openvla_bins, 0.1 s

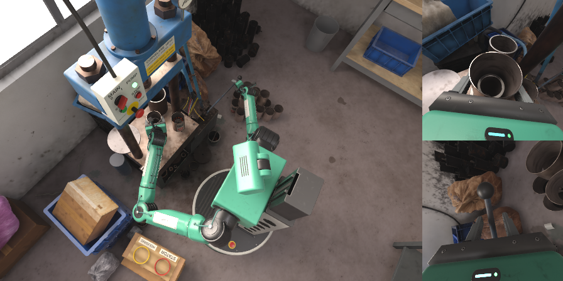R 181 -436 2006, -39 -47 79, 48 63 61, 45. L -332 -119 1539, -25 -56 79, 97 -20 16, 83. Base. Camera 2068, 7 -38 -92

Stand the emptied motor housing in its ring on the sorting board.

131 132 121 128 128 127 105 129 125 120 129 128 128 170 128 128 128
